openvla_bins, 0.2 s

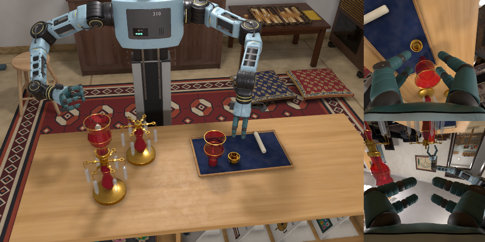R -408 -88 1487, 95 20 -23, 31 -59 74, 24, tips 19 -20 109, 19 20 109, -19 20 109, -19 -20 109. L 231 38 1431, -3 86 51, -25 48 -84, 50, tips 19 33 131, 19 -33 131, -19 -33 131, -19 33 131. Base. Camera 1118, 1 -78 -62

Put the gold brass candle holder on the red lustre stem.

128 128 128 128 128 128 53 128 128 128 128 128 128 128 128 128 128 128 128 125 149 154 143 100 106 114 128 128 128 128 128 128 128 128 128 128 128 128 128 128 128
